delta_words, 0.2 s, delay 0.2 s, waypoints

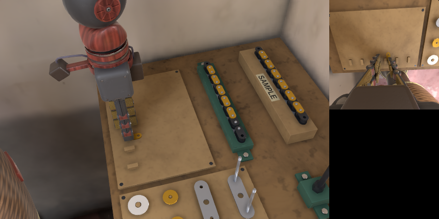R -103 493 379, 0 100 0, 22 0 -98, 23. Base. Camera 1281, -4 76 65, 100 6 0

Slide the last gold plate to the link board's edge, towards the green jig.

R right 16 down 2 away 4 tipaway 0 open 1 B501500500
